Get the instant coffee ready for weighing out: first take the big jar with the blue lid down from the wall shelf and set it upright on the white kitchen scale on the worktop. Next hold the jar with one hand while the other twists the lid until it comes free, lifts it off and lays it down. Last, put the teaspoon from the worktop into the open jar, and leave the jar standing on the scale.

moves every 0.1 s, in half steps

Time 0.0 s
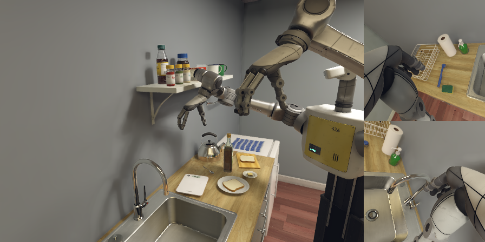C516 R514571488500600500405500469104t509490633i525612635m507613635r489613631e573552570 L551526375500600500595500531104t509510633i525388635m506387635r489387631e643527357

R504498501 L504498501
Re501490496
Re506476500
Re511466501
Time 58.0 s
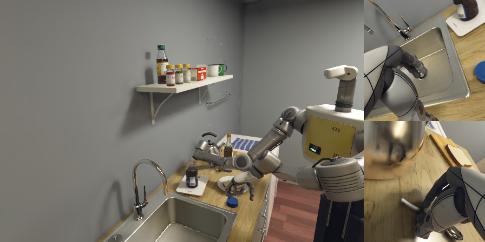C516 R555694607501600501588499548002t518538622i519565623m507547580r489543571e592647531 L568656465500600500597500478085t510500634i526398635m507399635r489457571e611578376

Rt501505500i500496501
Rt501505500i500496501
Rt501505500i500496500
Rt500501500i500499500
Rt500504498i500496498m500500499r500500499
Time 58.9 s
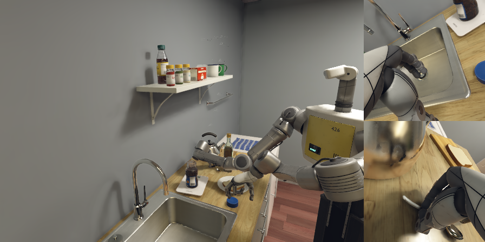C516 R555694607501600500588499548000t519544621i519561622m507547576r489543568e592647531 L568656465500600500597500478085t510500634i526398635m507399635r489457571e611578376

R503492497t500505498i501495498m500500497r500500497
R501486497t500505498i501496498m500500497r500500497
R502480499t500502499i500497499r500501498
R502476499
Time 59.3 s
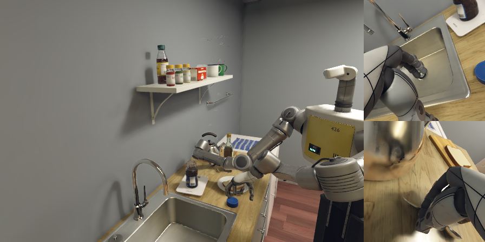C516 R555692607500600500588500548000t519545621i520560622m507547573r489544565e591646530 L568656465500600500597500478085t510500634i526398635m507399635r489457571e611578376

R501472497
R499466498t500503499m500500501r500500501
R497458499t500504499i501497499e482480495
R494452495t500505499i501496499m500501500e474470489
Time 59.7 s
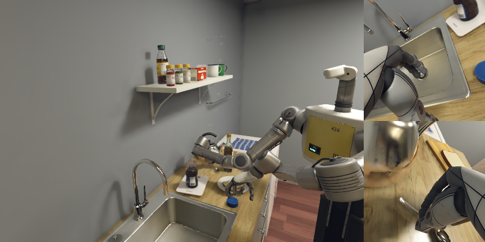C516 R555685607500600500588500548000t519546621i520559622m507547573r489544565e589644529 L568656465500600500597500478085t510500634i526398635m507399635r489457571e611578376

R489450493t500505499i501495498r500501499e471464486
R487454493t500506498i500494497m500501498r500501498e469460487
R490466495t501507498i501493497e476468489
Rt500507497i501492497m500500498r500501498
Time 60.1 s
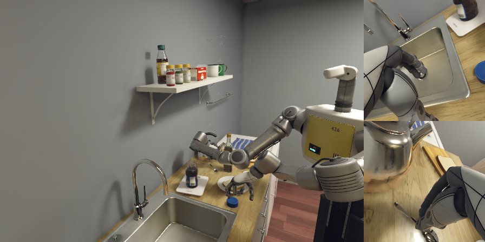C516 R552676606500600500588500548000t519547621i519559622m507548571r489545563e584637526 L568656465500600500597500478085t510500634i526398635m507399635r489457571e611578376

Rt501508497i502491496m500500498
Rt500507497i501493497m500500497r500501497
R504496499t500501500i500499500m500500497
Rt500499500m500501500r500500499
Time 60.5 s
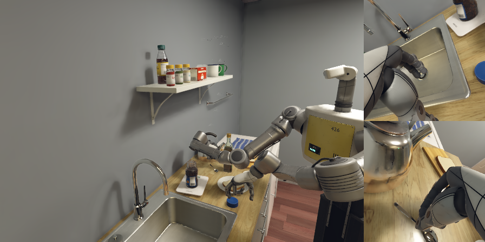C516 R552676606500600500588500548000t519547622i519559623m507548568r489546561e583637526 L568656465500600500597500477085t510500634i526398635m507399635r489457571e611578376

R504500499500502500500i500500499m500500502r500499502
R508516498500510500500t499497500i500502500r500499504
R512534498500518500500t498491500i499508500m500499507r500498507
R513542500501524502500t498486501i499510501m500499505r500498509
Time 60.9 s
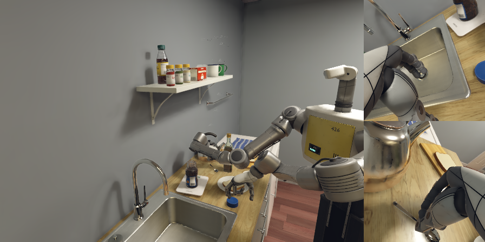C516 R553680606501600500591499542000t518543622i519562623m507548571r489545564e584637527 L568656465500600500597500478085t510500634i526398635m507399635r489457571e611578376

R513544500501524502500t498488500i499509500e491492513
R510540499500518500500t499493500m500498504e490486507
R507532496500510500500t500498500m500500506e494492506
R505526496500506500500
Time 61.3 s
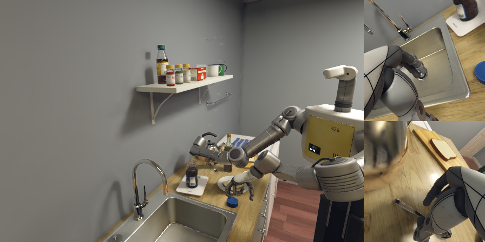C516 R554689606500600500596500529011t517531622i518570623m507546578r489543571e582636529 L568656465500600500597500477085t510500634i526398635m507399635r489457571e611578376

R504522499
R504518501i500499500
R504516501t500501500
R502508499
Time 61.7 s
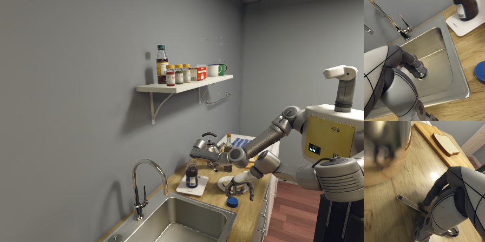C516 R555694606501600500596500528011t517532622i518570623m507547581r489543571e583637530 L568656465500600500597500478085t510500634i526398635m507399635r489457571e611578376

hold
R501500497
Ri500499501
Rt500502500
Rt501505500i500496501
Ri500495500
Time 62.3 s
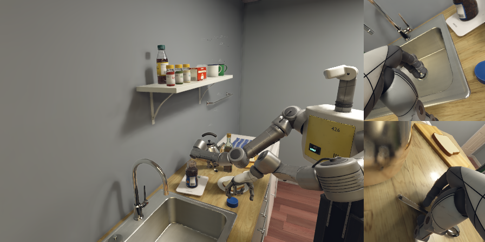C516 R555694606501600500596499528007t517535622i518568624m507547581r489543571e583637531 L568656465500600500597500477085t510500634i526398635m507399635r489457571e611579376

Rt501505500
Rt501505500i501495500
Rt501505500
Rt501505500i501496501
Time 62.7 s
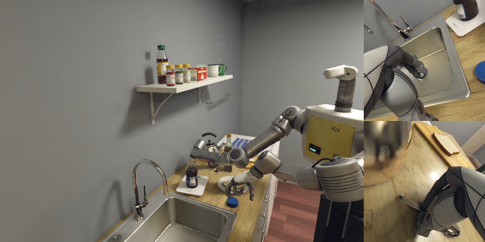C516 R555694606501600500596499528000t518541622i519563623m507547581r489543571e583637531 L568656465500600500597500477085t510500634i526398635m507399635r489457571e611579376

Rt501505500i500496501
Rt500501500i500499501
Rt500503498i500497498m500500499r500500499
Rt501507497i501494497m500500497r500500497
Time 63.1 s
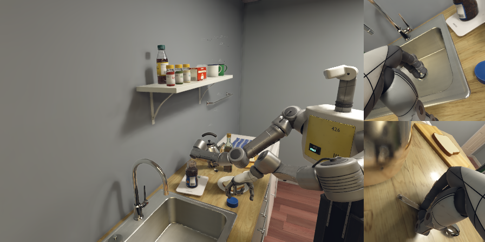C516 R555694606500600500596499528000t518542622i519562623m507547580r489543571e583637531 L568656465500600500597500478085t510500634i526398635m507399635r489457571e611578376

Rt501510496i502491495m500500496
Rt500509497r500500497
R501496497t500508497m500500497r500500497
R502492499t501508497m500500497r500500497
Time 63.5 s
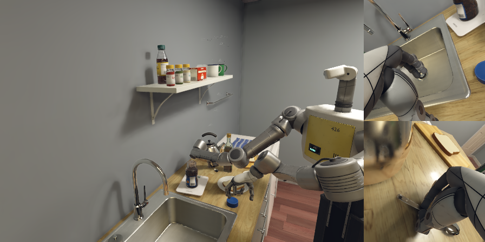C516 R554694606500600500596500528000t519544622i520561623m507547576r489544567e583637531 L568656465500600500597500478085t510500634i526398635m507399635r489457571e611578376

R504488499t500508497m500500497r500500497
R504482499t500508497m500500497r500501497
R503478497t500509497m500500497r500501497
R504478499t500504498i499498500m500500497
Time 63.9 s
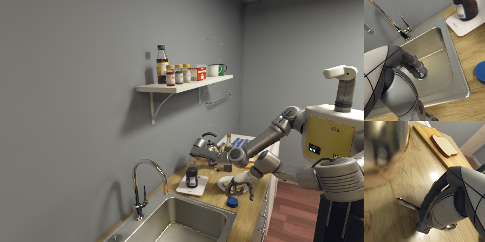C516 R555690606500600500596500528000t519544622i520559621m507547572r489544563e583636530 L568656465500600500597500478085t510500634i526398635m507399635r489457571e611578376

R502476499t500503499i499500501m500501498r500501499
R502472499m500501500r500501501
R502468499
R503464497t500505498i500497499m500500502r500500502e485478492
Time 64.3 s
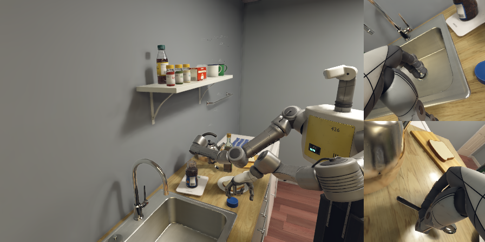C516 R555685606500600500596500528000t519544622i519560623m507548571r489545564e582635529 L568656465500600500597500478085t510500634i526398635m507399635r489457571e611578376

R503460497e479470488
R504460499t500504498m500499502e482474491
R502474499t500504498
hold
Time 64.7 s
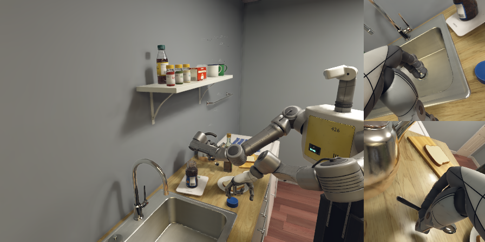C516 R555679606500600500596500528000t519544622i519560623m507547573r489545565e579630527 L568656465500600500597500478085t510500634i526398635m507399635r489457571e611579376

R502496499t500505498
hold
hold
R503498497
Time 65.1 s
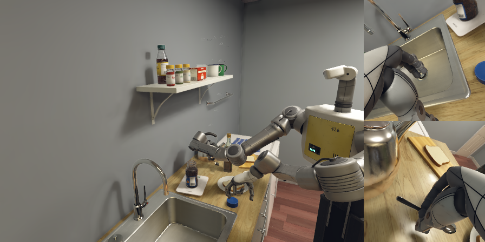C516 R554679606500600500596500528000t519545622i519560623m507547573r489545565e579630527 L568656465500600500597500478085t510500634i526398635m507399635r489457571e611578376

R503498495
hold
R503498497
hold
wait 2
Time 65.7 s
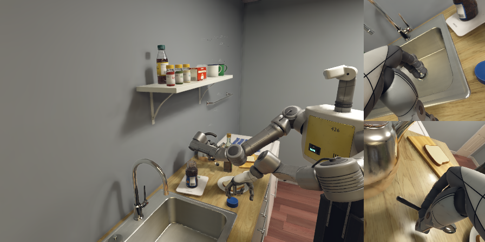C516 R555679606500600500596500528000t519545622i519560623m507547573r489545565e579630527 L568656465500600500597500478085t510500634i526398635m507399635r489457571e611579376

R487472512507494502500
R469446528513486502500
R459426536520482502500
R454418535524478503500
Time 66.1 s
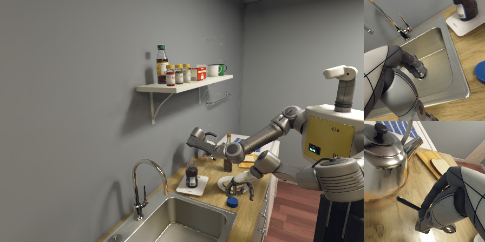C516 R547667612499599511593497538000t519545622i519560623m507547573r489545565e577628528 L568656465500600500597500477085t510500634i526398635m507399635r489457571e611579376

R451414526530476503500
R453412517536476501500
R459418502539474503500t500505498
R463426488540474507500t500505498e515516462
